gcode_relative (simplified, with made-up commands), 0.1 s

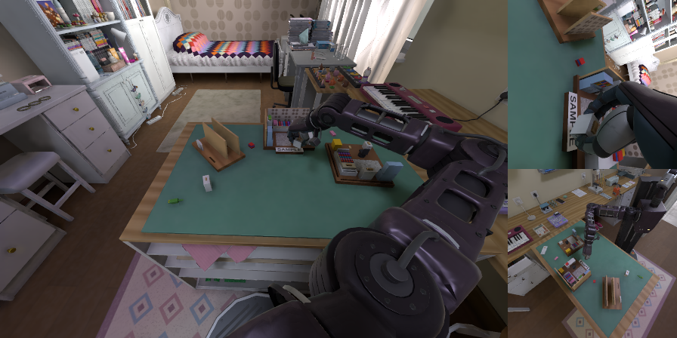R 397 -491 96, 7 -32 -94, 98 19 0, 25, tips 13 19 104, 20 57 105, 6 58 105, -9 36 47, -18 35 43. Base. Head -38 46. Camera 103 -64 470, 55 -42 -72, -62 -79 -1

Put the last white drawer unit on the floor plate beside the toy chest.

G91 G1 X-7.2 Y-15.9 Z1.4 A-0.1 B0.1 C-4.2 S10.4
